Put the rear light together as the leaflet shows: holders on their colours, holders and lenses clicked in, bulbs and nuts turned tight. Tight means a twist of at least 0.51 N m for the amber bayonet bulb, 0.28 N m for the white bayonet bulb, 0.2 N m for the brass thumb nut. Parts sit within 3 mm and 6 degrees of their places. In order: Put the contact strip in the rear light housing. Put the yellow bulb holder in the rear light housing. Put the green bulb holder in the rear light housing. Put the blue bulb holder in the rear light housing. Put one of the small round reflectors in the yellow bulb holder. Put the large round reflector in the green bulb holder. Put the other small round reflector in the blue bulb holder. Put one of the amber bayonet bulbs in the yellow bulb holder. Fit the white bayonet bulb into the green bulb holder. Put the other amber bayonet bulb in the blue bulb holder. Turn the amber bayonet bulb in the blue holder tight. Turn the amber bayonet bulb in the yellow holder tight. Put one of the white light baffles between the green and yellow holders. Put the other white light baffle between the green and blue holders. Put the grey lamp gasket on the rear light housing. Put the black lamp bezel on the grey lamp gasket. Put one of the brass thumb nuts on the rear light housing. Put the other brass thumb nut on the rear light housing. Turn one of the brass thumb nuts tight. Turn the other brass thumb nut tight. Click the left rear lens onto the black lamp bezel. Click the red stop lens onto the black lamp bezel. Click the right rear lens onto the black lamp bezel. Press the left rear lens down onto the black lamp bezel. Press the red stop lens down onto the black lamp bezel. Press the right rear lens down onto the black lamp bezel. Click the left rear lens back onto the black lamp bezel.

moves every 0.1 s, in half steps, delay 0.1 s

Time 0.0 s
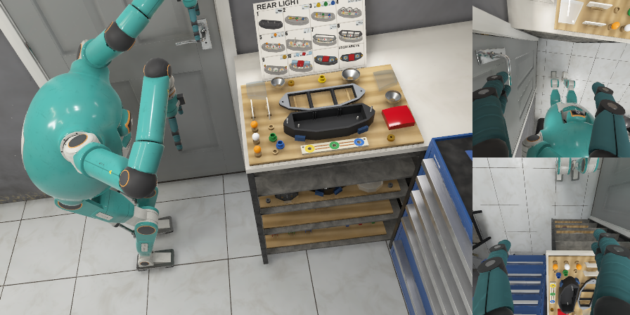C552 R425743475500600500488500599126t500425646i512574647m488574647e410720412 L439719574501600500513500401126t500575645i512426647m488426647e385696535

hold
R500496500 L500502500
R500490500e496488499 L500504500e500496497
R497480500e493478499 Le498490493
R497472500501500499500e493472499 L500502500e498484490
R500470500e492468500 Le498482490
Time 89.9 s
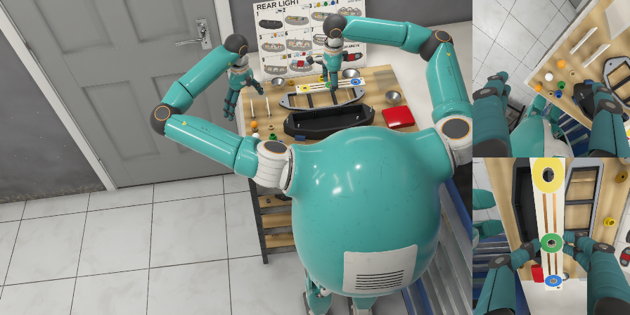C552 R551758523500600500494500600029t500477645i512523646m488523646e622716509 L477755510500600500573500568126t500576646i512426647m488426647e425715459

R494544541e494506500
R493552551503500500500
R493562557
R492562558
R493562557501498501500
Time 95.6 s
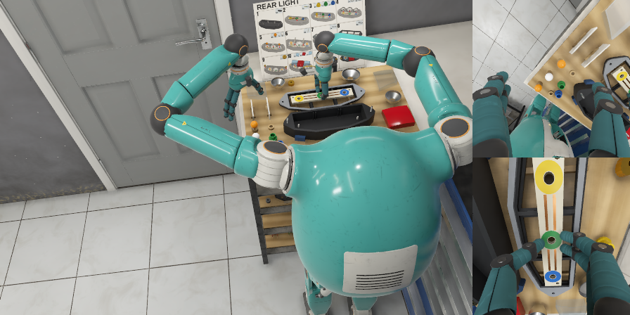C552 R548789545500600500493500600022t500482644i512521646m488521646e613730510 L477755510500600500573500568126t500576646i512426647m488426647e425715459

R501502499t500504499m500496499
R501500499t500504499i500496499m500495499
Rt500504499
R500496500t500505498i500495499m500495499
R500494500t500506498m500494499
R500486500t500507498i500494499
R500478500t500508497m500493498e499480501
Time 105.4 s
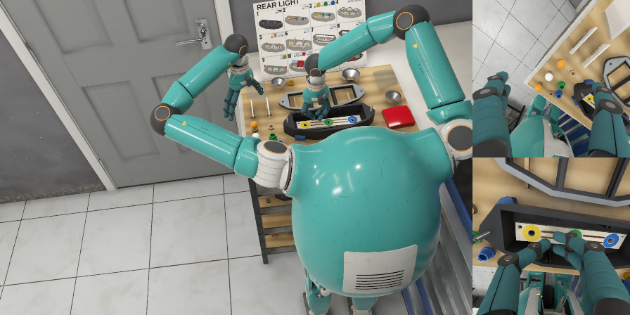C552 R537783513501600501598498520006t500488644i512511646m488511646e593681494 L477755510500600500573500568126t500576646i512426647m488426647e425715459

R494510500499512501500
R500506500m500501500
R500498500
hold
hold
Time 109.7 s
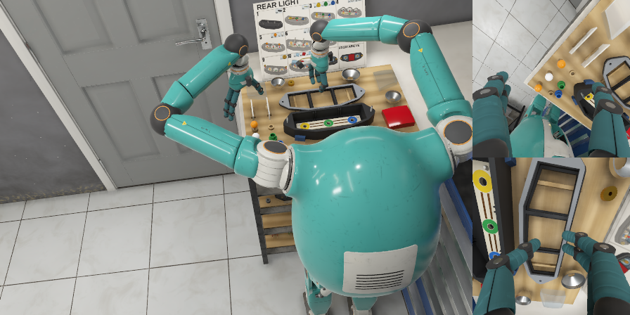C552 R545779549500600499466501594034t500474645i512525646m488525647e603704506 L477755510500600500573500568126t500576646i512426647m488426647e425715459

R515504558503414500500e479536505
R516506556501414499500e470538502
R516506556501414499500e460540498
R514508552501418499500e449542493
R511516541500436500500e444544489
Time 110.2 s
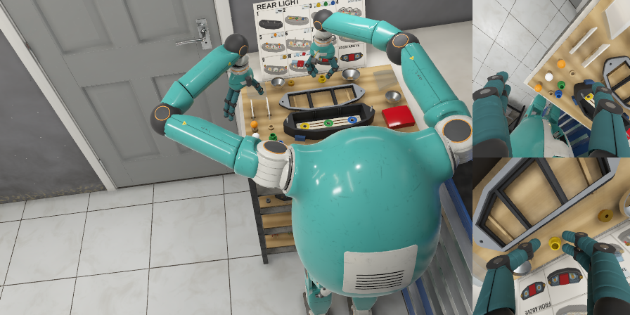C552 R549780564500600500408500540034t500474645i512525646m488525647e596715507 L477755510500600500573500568126t500576646i512426647m488426647e425715459

R507522528500460500500
R503516514503480500500
hold
hold
R499502501500500500500
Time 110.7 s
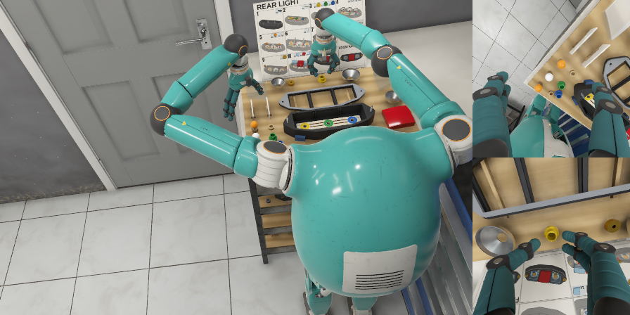C552 R551784570500600500400500507034t500474645i512525646m488525647e588722505 L477755510500600500573500568126t500576646i512426647m488426647e425715459

hold
R499500499
hold
hold
R500516500499500499500
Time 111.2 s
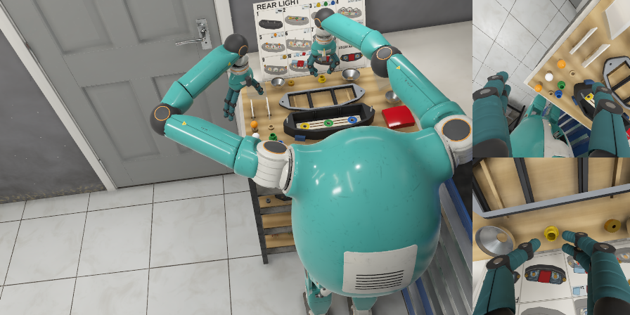C552 R551784570500600500400500507034t500474645i512525646m488525647e587722505 L477755510500600500573500568126t500576646i512426647m488426647e425715459

R501530501
R500534500e474530490
R501524501e477524489
R501516499e484514493
hold
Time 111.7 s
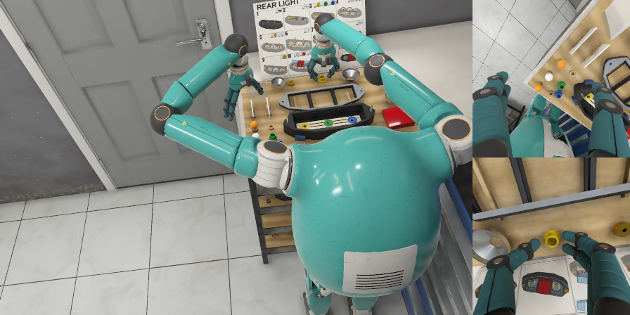C552 R551790571500600499400500507034t500474645i512525646m488525647e581728503 L477755510500600500573500568126t500576646i512426647m488426647e425715459

hold
hold
Rt500503500i500496500m500496500
Rt500511500i500489500m500489500
Rt500507498i500494498m500494498
Rt500501500i500498500m500497500
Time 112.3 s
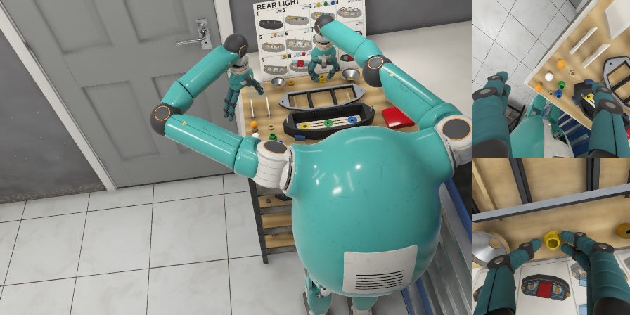C552 R551791570501600499400501507027t500478645i512521647m488521647e581729502 L477755510500600500573500568126t500576646i512426647m488426647e425715459

Rt500504500i500496500m500496500
Rt500502501i500498501m500497501
Ri500496500m500496500
Rt500504499i500497499m500496499
Rt500514494i500490496m500489495
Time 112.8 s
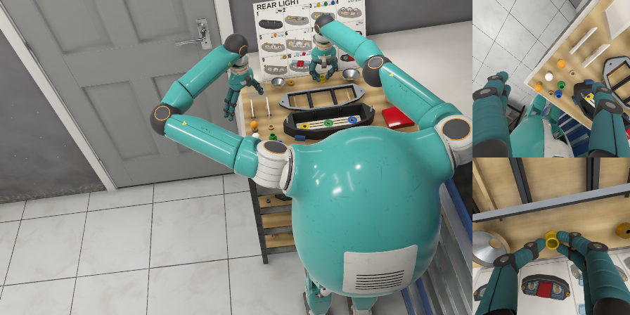C552 R551791570501600499400501507016t500483645i512516646m488516647e581729502 L477755510500600500573500568126t500576646i512426647m488426647e425715459

Rt500519491i500486494m500486494
Rt500515493i500487495m500489495
Rt500511496i500489496m500491497
Rt500510496m500492497
hold
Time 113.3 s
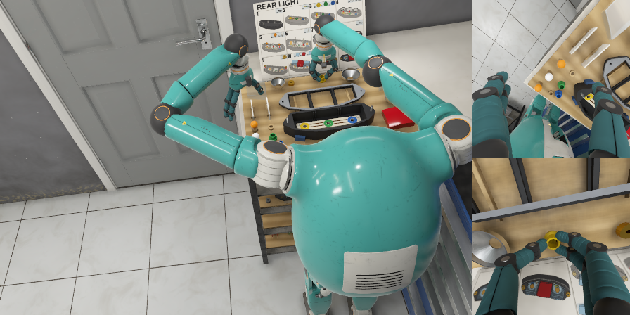C552 R551791570501600499400501507010t500486644i512515646m488512645e581729502 L477755510500600500573500568126t500576646i512426647m488426647e425715459

Ri500490497m500493498
R500498500t500510496
R500484500
R500468500t500509497i500491497
R500452500m500494498e514470508
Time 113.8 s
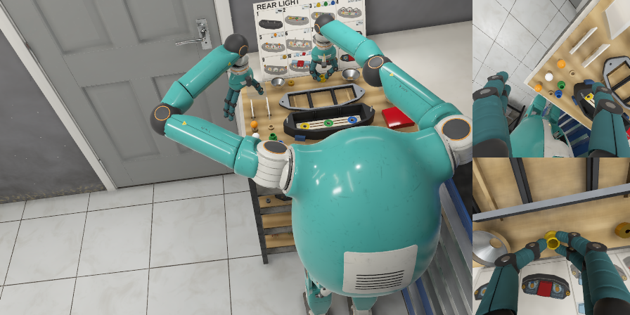C552 R551790570501600499400501507011t500486644i512515646m488512646e581728502 L477755510500600500573500568126t500576646i512426647m488426647e425715459

R499446499500498500500t500508497e522462509
R495454490500486500500i500492497m500495498e543458516
R492470479500476500500t500507497i500493497e557460518
R489474473499470501500m500496498e553466514
R489480468499464501500e541472509
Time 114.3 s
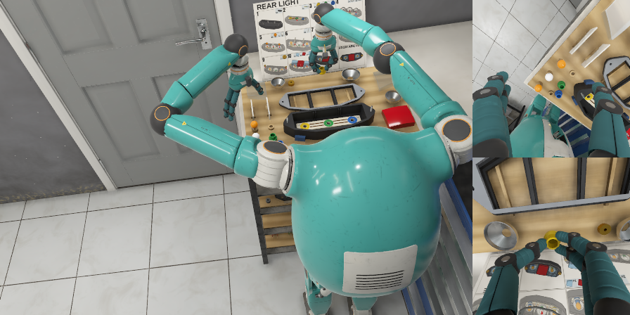C552 R550778568501600500400501497011t500485645i512515646m488512646e590718506 L477755510500600500573500568126t500576646i512426647m488426647e425715459

R480490454500444500500i500493498m500496499e544474508
R474492440500424500500e543474504
R475504430499416499500t500508497m500495499
R474496432499416501500i500491497m500494498
R472500430499416501500t500509496m500493497
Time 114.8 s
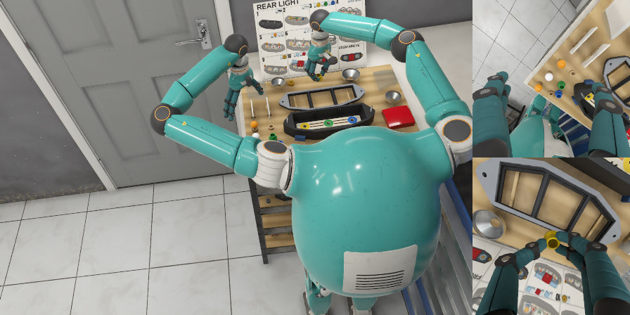C552 R545775555501600500418501443011t500486644i512515646m488513646e602711508 L477755510500600500573500568126t500576646i512426647m488426647e425715459

R472502430499416501500t500508497i500492497m500495498e514490500
R474500432500416500500t500507497i500493497m500496498
R472498433500416500500
R472502430500416500500t500506498
R472500430499416501500t500507498e496496499
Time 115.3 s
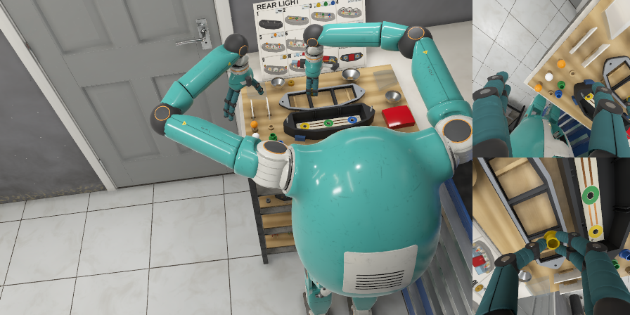C552 R537775536500600501484501401011t500485644i512515646m488513646e605709508 L477755510500600500573500568126t500576646i512426647m488426647e425715459

R474500432497416500500t500508497i500492497m500495498e490496499
R472502433500418500500e487500499
R474512434500420500500t500510496i500491497m500494498e484508499
R477520443500428500500t500508497i500493498m500496499
R485536464499454499500
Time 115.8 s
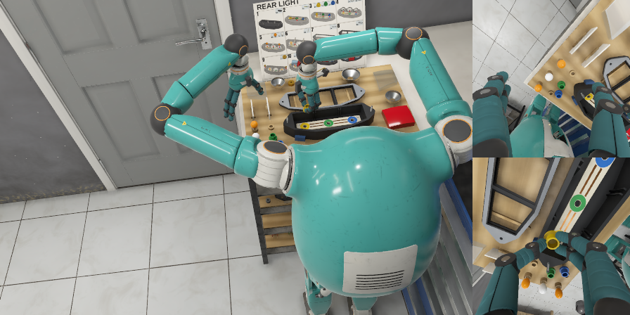C552 R530776517500600501559500419011t500485645i512514646m488512646e603710507 L477755510500600500573500568126t500576646i512426647m488426647e425715459

R494544483497482500500
R500530497499496501500t500507497
hold
R500500500t500506497
Rt500506498
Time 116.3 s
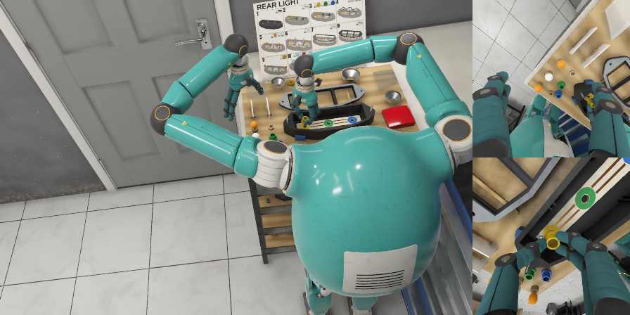C552 R528784512500600500575500434011t500486645i512515646m488513646e601715508 L477755510500600500573500568126t500576646i512426647m488426647e425715459

hold
hold
R497508500500500497500
R496516502498500493500
R497520500
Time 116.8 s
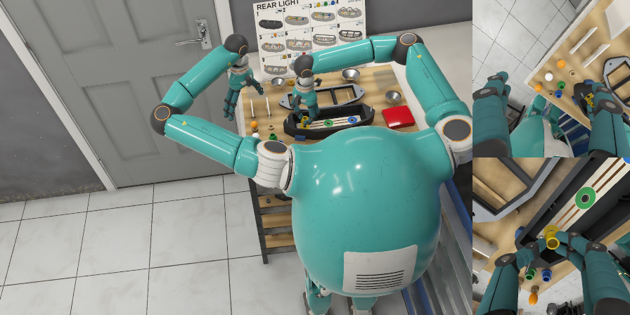C552 R528784512501600500575499434011t500485645i512514646m488512646e600715508 L477755510500600500573500568126t500576646i512426647m488426647e425715459

R500520500500500497500
R500516500
R500508500i500494498m500497499
R499504501t500506498
Rt500507497i500493497
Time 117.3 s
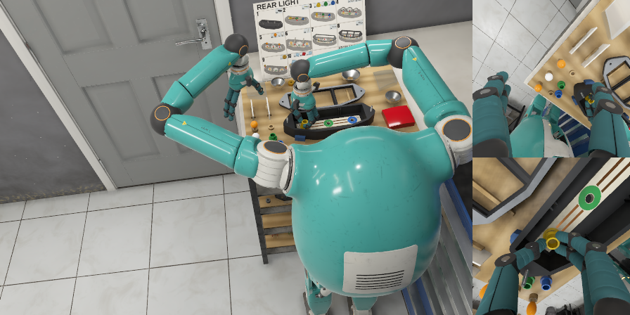C552 R527788512504600499575497434011t500485645i512514646m488513646e598717508 L477755510500600500573500568126t500576646i512426647m488426647e425715459

Rt500508497i500492497m500495499
R499502499t500509496i500491497m500495498
R500502497t500510496m500494498
R501502499
Ri500490496
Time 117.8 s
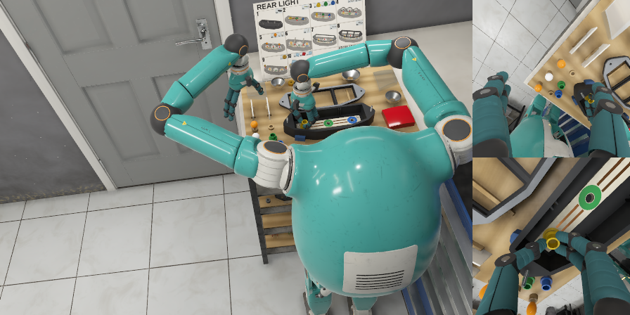C552 R527789512504600499575497434011t500486644i512514646m488512646e598717508 L477755510500600500573500568126t500576646i512426647m488426647e425715459

R500504500
R499510501
R500516500m500494498
hold
Rt500510495i500489496m500493497
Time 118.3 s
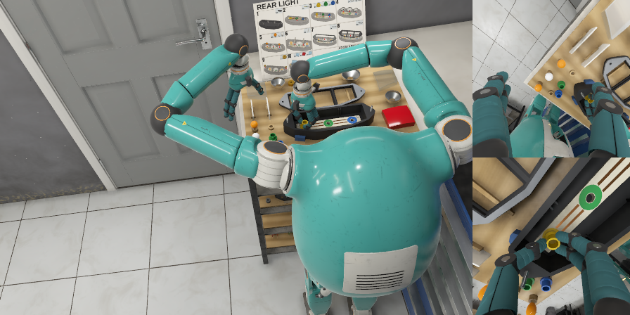C552 R527789512504600499575497434010t500486644i512515646m488512646e598718508 L477755509500600500573500568126t500576646i512426647m488426647e425714459

Rt500511495m500492497
Ri500488496
Rt500513495i500486495m500490496
R499510501t500514494i500485495m500489496
hold
R499514501
R499518501
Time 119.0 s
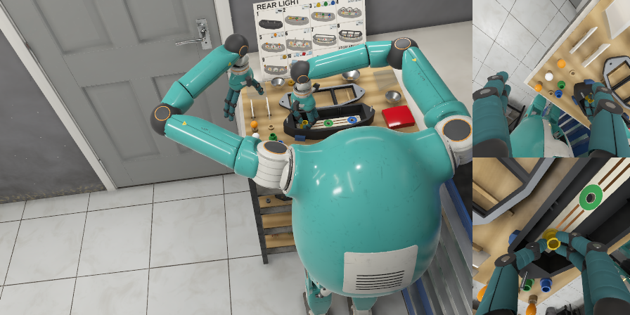C552 R527789512504600499575497434010t500487644i512515646m488512646e598718508 L477755509500600500573500568126t500576646i512426647m488426647e425715459

R499522501
R499522501
Rt500514494i500487495m500488495
hold
hold
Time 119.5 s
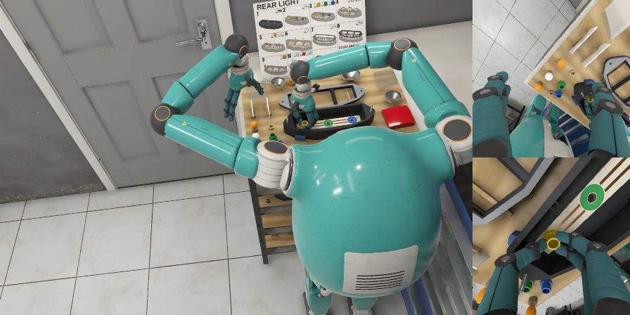C552 R527790512504600499575497434010t500487644i512515645m488512645e598719508 L477755509500600500573500568126t500576646i512426647m488426647e425715459

Rt500516493i500485495m500487495
Rt500518492i500484495m500486495
R500522500
R500526500e501506501
hold
hold
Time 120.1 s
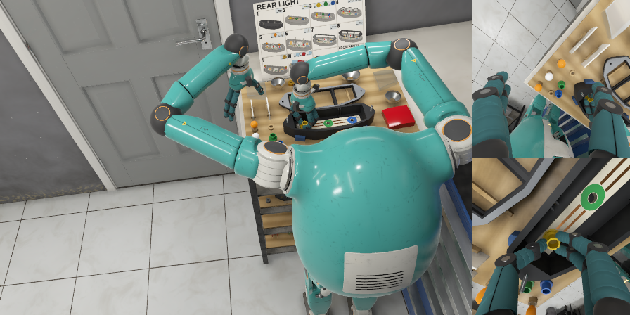C552 R527791512504600499575497434009t500487644i512515645m488512645e597718508 L477755509500600500573500568126t500576646i512426647m488426647e425715459

hold
R500522500t500509497i500492498m500493498
R500518500t500499500i500499500m500499500
R500514500t500499500i500501500m500501500
R500508500t500498499i500503500m500503500
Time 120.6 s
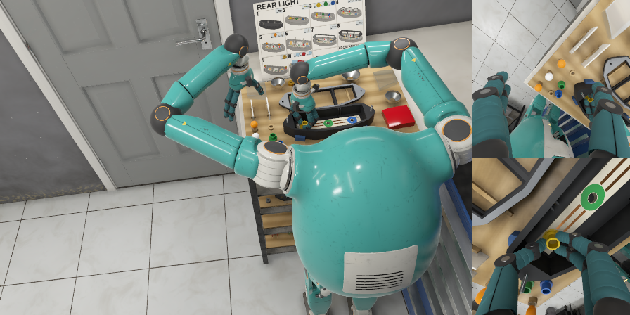C552 R527791512504600499575496434011t500485644i512515645m488512644e597718508 L477755509500600500573500568126t500576646i512426647m488426647e425715459

R500504500t500497500i500505501m500505501
R500500500
Rt500497501i500504501m500504501
Rt500497501i500503501m500503501
Ri500499500m500501500
Rt500498500
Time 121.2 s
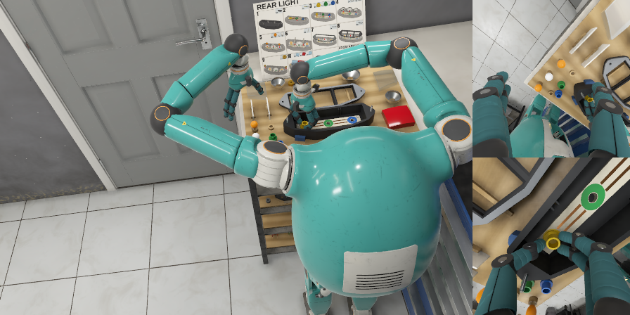C552 R527790512504600499575497434019t500482644i512519645m488517645e598718508 L477755510500600500573500568126t500576646i512426647m488426647e425715459

Rt500498500
hold
hold
R500504500
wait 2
R500486500
R500468500
R500460500t500499501i500501501m500502501
R500462500t500498501i500502501m500503501
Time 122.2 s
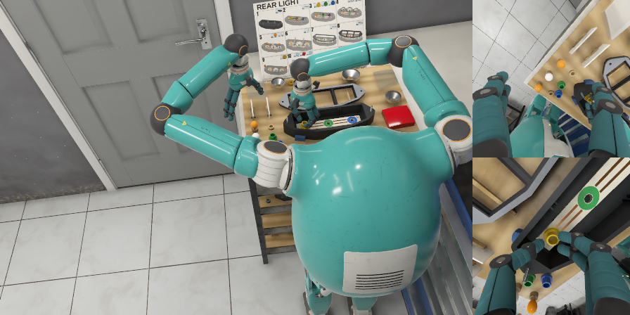C552 R527786512503600499575497434020t500481644i512518645m488517645e598716508 L477755510500600500573500568126t500576646i512426647m488426647e425715459

R501478499t500498501i500502501m500504501
Rt500498501i500502501
hold
R499500501
hold
Rt500499500
R503500500500502500500 L503502500t500495500i500505500m500504500
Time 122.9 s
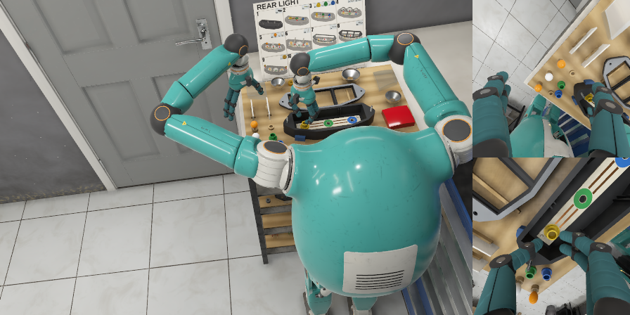C552 R527782512504600499575497434026t500478645i512521647m488521646e598714507 L477755510500600500573500568126t500576646i512426647m488426647e425715459

R524496501500508500500 L511512497500496500500t500488500i500512500m500512500
R551490504500516500500e550482505 L521524492500494500500m500511499
R578482507501526501500e578476504 L529532489500492500500t500491499i500510499m500509499
R596478508501534501500e598476501 L535538489500490500500t500493499i500510499m500509499
R605478508499538501500e604480494 L539544487500488500500t500494500i500511500m500511500
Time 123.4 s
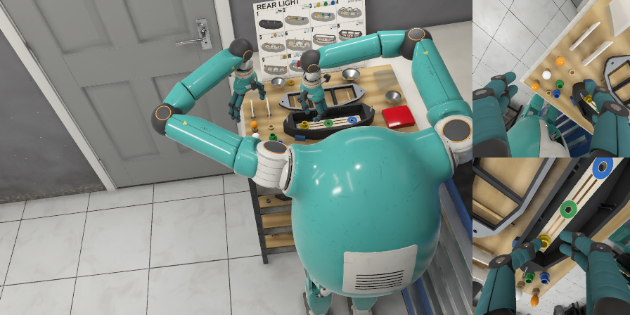C552 R537779513503600500566498425027t500477645i512521647m488521646e609710508 L481759508500600500570500571108t500563646i512438647m488438647e426716460

R605478508497538500500e606482487 L543548486500486500500t500494500i500512500m500512500
R606474509500538500500e603480478 L543548486500484500500t500493500i500512500m500512500
R608476508500538500500e602482470 L543550486500486500500t500493500i500512500m500512500
R606476509499538499500e598482463 L539546487500488500500t500492500i500512500m500512500
R606476509499536499500e593484456 L532542489500490500500t500492500i500512500m500512500
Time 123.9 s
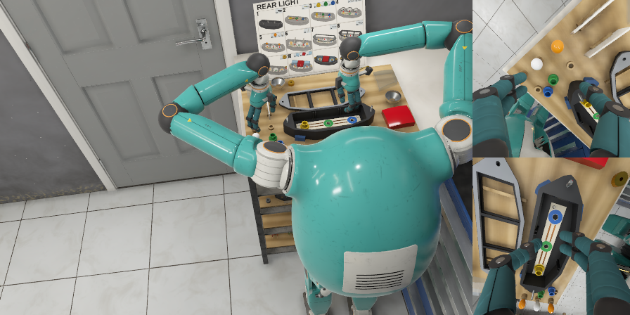C552 R567773515501600499536499407027t500477645i512521647m488521646e639705504 L492772505499600500560500580081t500553646i512456647m488455647e429723467

R606478509500536500500e592486449 L522540491500492500500t500491500i500512500m500512500
R605476508500538500500e590488442 L515530495t500491500i500512500m500512500
R608476508500538500500e581490436 L508518497t500491500i500505500m500505500
R608474508500538500500e574490432 L503506500t500489500i500505500m500505500
R606476509500538500500e567492431 Lt500488500i500503500m500504500
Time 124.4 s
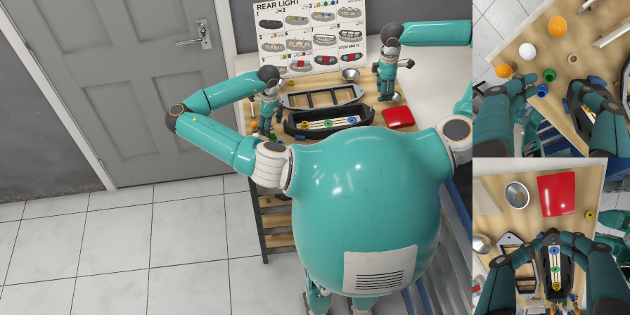C552 R596766517500600499501499400027t500477645i512521647m488521646e664701489 L498781503500600500556500583052t500541646i512472647m488471647e431728470

R605478508501536499500e559494432 Lt500492500i500501500m500501500
R605476508501536499500 Lt500492498i500508498m500509498
R599478508500536500500 Lt500496500i500501500m500501500
R577496506499528499500 Lt500492498i500506499m500506499
R550510505500518497500 Lt500485496i500510498m500510498
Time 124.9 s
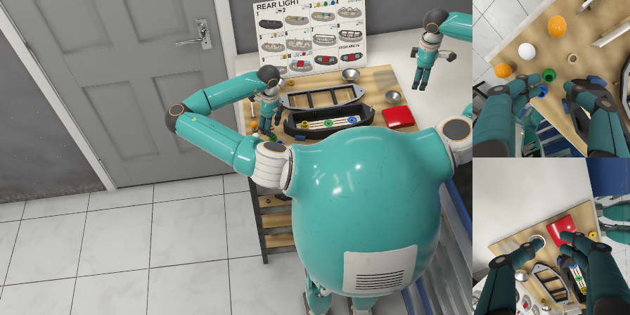C552 R625760519499600500466500406027t500477645i512521647m488521646e680700469 L498781503500600500556500583033t500527645i512477646m488478646e431728470

R523510505501508499500 Lt500500501i500498500m500498500
Lt500505502i500495501m500495501
hold
R499500499
L500502500500498500500
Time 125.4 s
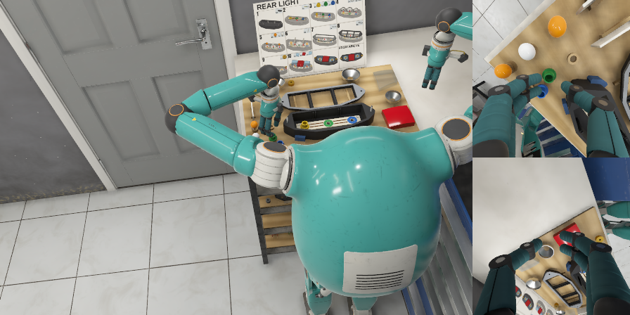C552 R631761520500600500458500409027t500477645i512521647m488521646e682701466 L498781503500600500556500583032t500525645i512477646m488476646e431728470

L499510499
L500520497
L500526497
L500526500
L500520500
